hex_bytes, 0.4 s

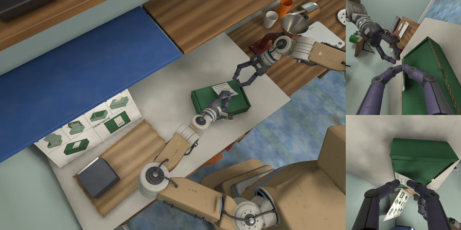R 291 904 539, -61 77 -20, 30 0 -95, 13, tips 0 -15 146, 0 15 147. L 243 895 453, 63 34 70, 17 82 -55, 0, tips 0 7 146, 0 -7 146. Base. Camera 1874, 0 93 38, 100 0 0

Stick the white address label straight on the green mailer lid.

6DD7DE9A0800800800E3C8008008008008008007B98FE82F6548015AEFEC800800800800800800800800800
